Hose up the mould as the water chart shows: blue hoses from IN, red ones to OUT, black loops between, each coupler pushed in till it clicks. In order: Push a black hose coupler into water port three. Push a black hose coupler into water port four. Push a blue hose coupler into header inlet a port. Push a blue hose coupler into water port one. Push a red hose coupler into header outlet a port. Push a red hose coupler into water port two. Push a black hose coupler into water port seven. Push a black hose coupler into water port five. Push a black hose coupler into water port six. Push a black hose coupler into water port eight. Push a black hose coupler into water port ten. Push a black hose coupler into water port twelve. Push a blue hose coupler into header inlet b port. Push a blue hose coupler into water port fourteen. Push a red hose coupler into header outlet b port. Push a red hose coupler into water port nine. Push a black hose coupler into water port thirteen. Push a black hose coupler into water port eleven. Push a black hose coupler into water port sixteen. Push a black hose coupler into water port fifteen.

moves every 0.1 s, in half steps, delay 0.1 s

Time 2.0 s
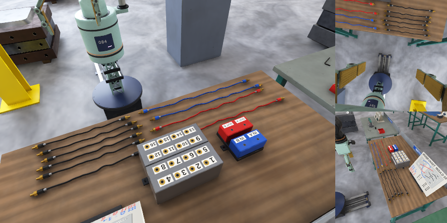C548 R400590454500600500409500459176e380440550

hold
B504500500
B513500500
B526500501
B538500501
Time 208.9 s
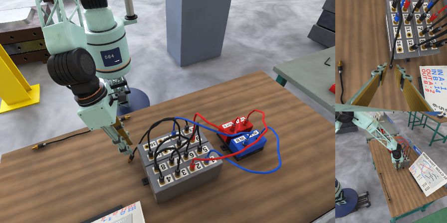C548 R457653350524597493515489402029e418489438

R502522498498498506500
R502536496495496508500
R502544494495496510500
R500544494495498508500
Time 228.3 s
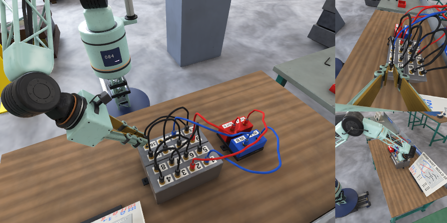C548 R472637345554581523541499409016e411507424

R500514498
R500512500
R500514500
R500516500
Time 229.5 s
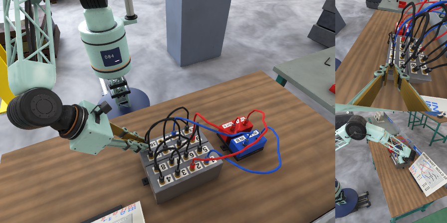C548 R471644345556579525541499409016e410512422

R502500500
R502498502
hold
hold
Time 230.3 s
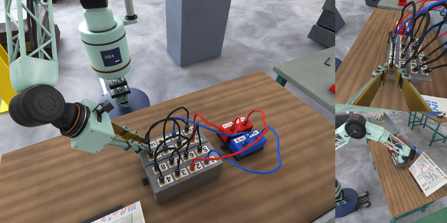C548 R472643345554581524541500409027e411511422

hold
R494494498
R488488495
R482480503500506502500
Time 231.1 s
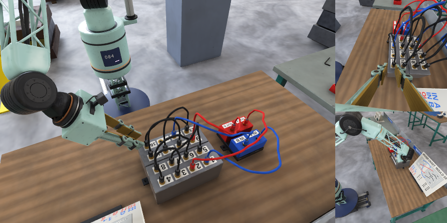C548 R467639350554583517525503403035e409496432

R516502587513554519500
R532512583519556515500
R549518574521556512500
R566526559522556506500
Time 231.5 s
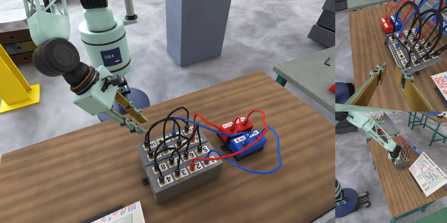C548 R472640368550587503482514403035e415480445

R579528548520556499500
R584524536520558497500
R586516526518560497500
R587510520514562495500
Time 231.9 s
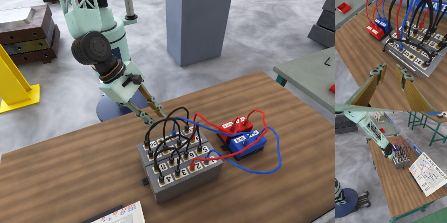C548 R489646378549587495443528423035e427478451

R585510516512562495500
R577514512511554493500
R572520505509544493500
R556528500506530494500
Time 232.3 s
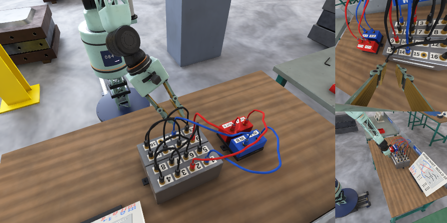C548 R506649381548586482417537457035e440478456

R542530497502516496500
R527526494498506498500
R515518493
R506508496
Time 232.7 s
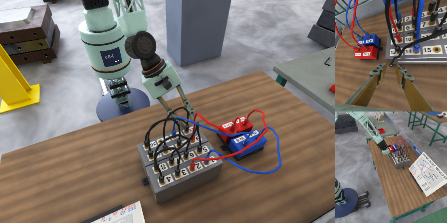C548 R515655381546586478413539468035e446483455

R502502498500500498500
hold
hold
hold
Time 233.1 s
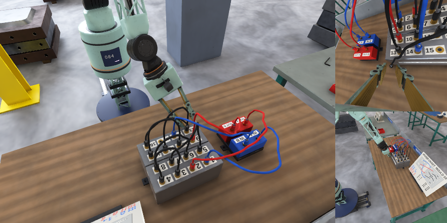C548 R515656380547585478414539468035e446483454

R502504500500502500494
R504510500500506502500
R510518503498510502500
R514526503498512502500
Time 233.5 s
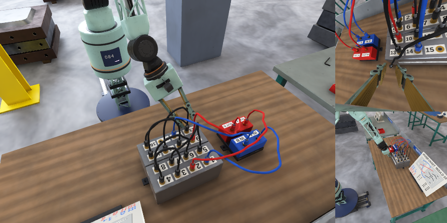C548 R516657380546586477413539470029e448484454

R516534501498512502500
R516534499498510502500
R514530499498506502500
R512524497498504502500
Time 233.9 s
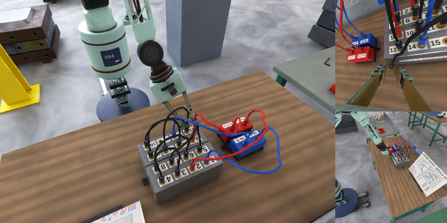C548 R519664381543586472410538477029e454489453

R508518497
R506510498
R502502498
hold
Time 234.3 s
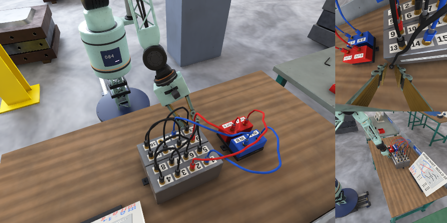C548 R521667380542586471410537478029e456491452

hold
R500500500500500500470
R500500500
hold
hold
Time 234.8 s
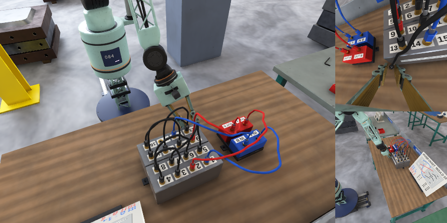C548 R521667380542586471410537478017e456491452

hold
hold
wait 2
R500492502
R500480506
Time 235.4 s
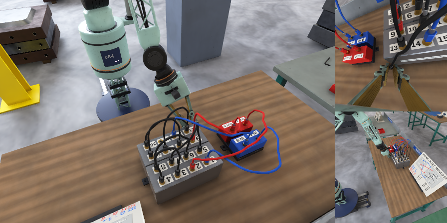C548 R521667380542586471410537478016e456490453

R497464510500498500500
R491454511502496502500
R483444511502494504500
R475438510502494506500
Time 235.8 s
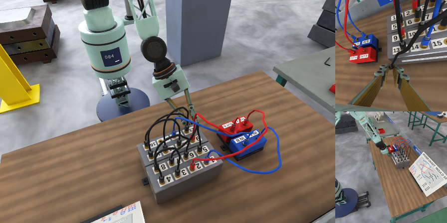C548 R519657382542586472410536476016e452483458

R469438510502494506500
R467440510504492506500
R465438507504492506500
R463436509504492506500
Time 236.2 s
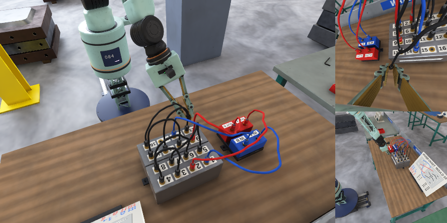C548 R513645384540588474410533472016e447475463

R459430509501492508500
R455422509501490510500
R451420506503492510500
R450428502503496512500
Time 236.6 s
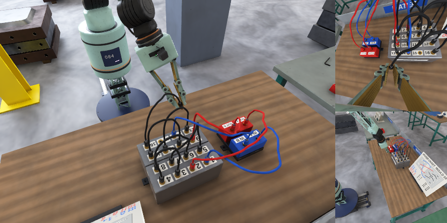C548 R505629385537590477410528466016e438464472

R452444494503500516500
R453464482503506520500
R456486467499512520500
R463506453493518518500
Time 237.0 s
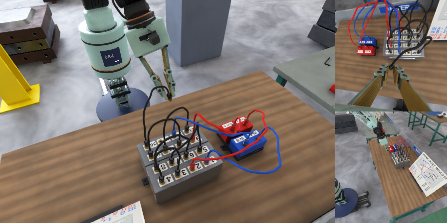C548 R494618382526594477407518469016e433458478

R470522444487520515500
R477532436481520513500
R484534439479518510500
R490532447481516507500
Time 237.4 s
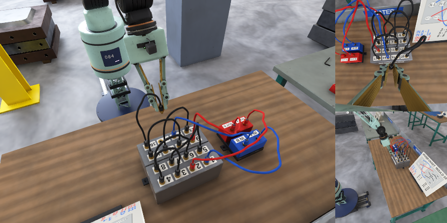C548 R489623370515593466402508480016e437462473

R491528455481514507500
R491526459484512505500
R495524462486510505500
R499524464488508505500
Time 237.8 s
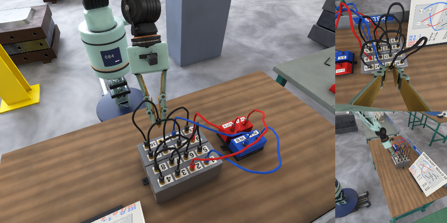C548 R487628362509590457401504488016e440466470

R504528468490508503500
R508528477
R507526484496504502500
R505518492
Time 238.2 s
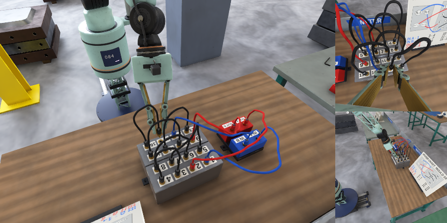C548 R488635356505588452400501492016e445473465

R502510498
hold
hold
R500500500
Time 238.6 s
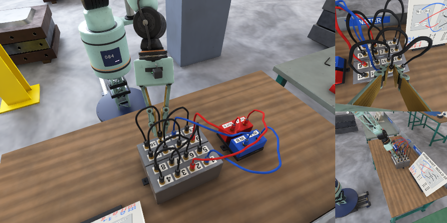C548 R489636356505587451400501493016e446474464

hold
hold
hold
R500506500498500500500
R500512500
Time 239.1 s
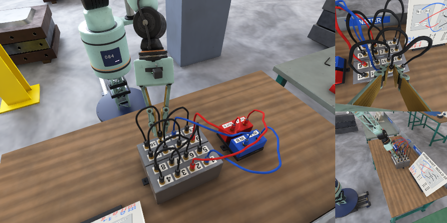C548 R489636355505587451400501493016e446474464

R500514500
R498514502
R500514500
R500514500
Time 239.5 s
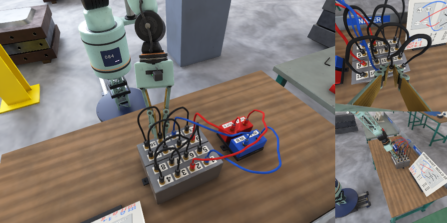C548 R489640356505587450400501493016e447476462

R500514500
R500518500
R500522500
R500520500
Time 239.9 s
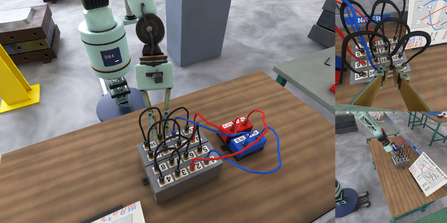C548 R489642356504587450400501493016e448477462

R500524500
R500528500
hold
hold
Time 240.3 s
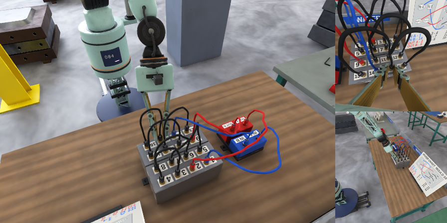C548 R489644355505586450400501493016e449478461

R500504502
R500496502502500498500
hold
R500494500
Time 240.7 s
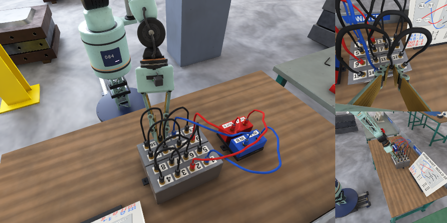C548 R489644356505587450400501492016e448478461

hold
hold
R500504500
R500510500
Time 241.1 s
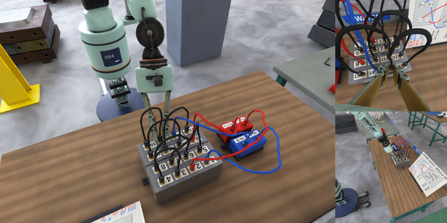C548 R489644356505587450400501492016e448478461

R500512500
hold
R500508500
R500506500
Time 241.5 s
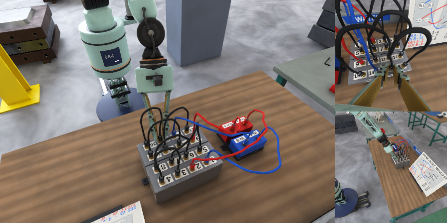C548 R489644356505586450400501492016e448478461

R500504500
hold
hold
R500504500500500500510
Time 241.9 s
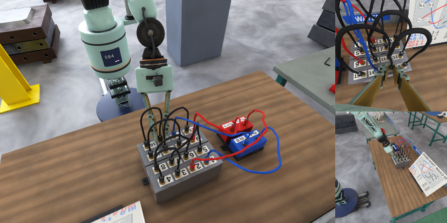C548 R489644356505587450400501493016e448478461

R500502502
R499498510
R498494522
R493484542
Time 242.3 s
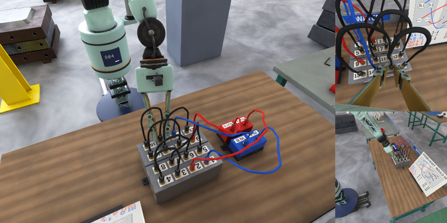C548 R488643357505586450400501492026e448476462

R484476559
R472462576
R464454586502500500540
R455448591502500500540
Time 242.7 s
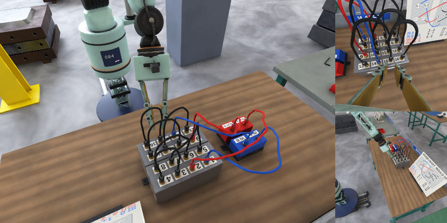C548 R485637370506586449400502492026e444465473

R449446592502500502540
R447444590502500502540
R447446588504502502540
R450452581504502502540
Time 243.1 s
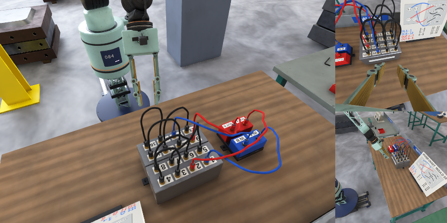C548 R475623389506585448400502491062e434451490

R459462571504502502540
R468476550504502502540
R480488531502502502540
R491498513502500502540
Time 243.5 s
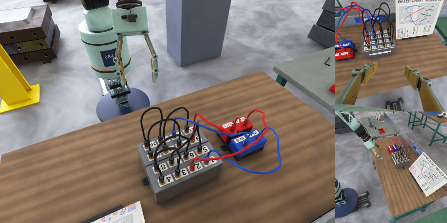C548 R467615402506586449400503492120e427444502

R496502506502500502540
R498504500502502502535
hold
hold
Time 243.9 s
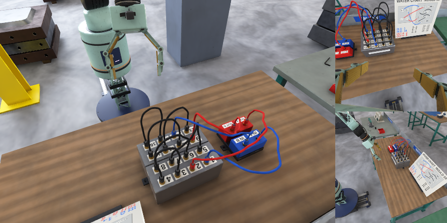C548 R466615403505586449400502493175e427444502

hold
hold
hold
hold
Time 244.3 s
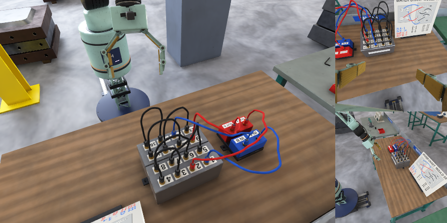C548 R466615403505586449400501493176e428444502

hold
hold
hold
hold
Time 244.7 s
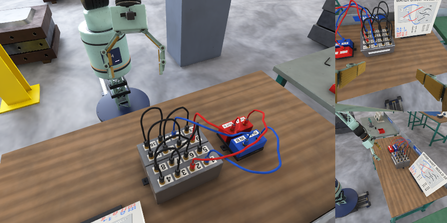C548 R466615403505586449400501493176e428444502

hold
hold
hold
hold
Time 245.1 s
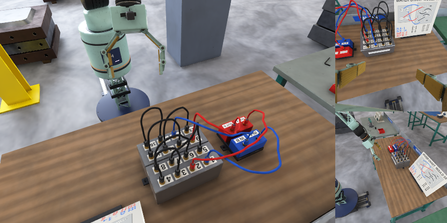C548 R466615403505586449400501493176e428444502

done
